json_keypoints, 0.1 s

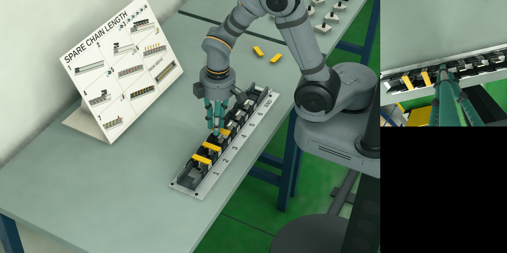R 384 192 61, 0 0 -100, 51 -86 0, 21. Base. Camera -219 1397 1272, 37 -65 -67, -87 -49 0
{"arm": {"points": [383.7, 191.8, 180.7, 373.1, 209.7, 60.7, 394.0, 174.2, 60.7]}, "base": [0.0, 0.0, 0.000]}

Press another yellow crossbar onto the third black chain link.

{"arm": {"points": [382.2, 192.1, 177.7, 375.4, 205.9, 57.6, 391.7, 178.0, 57.8]}}
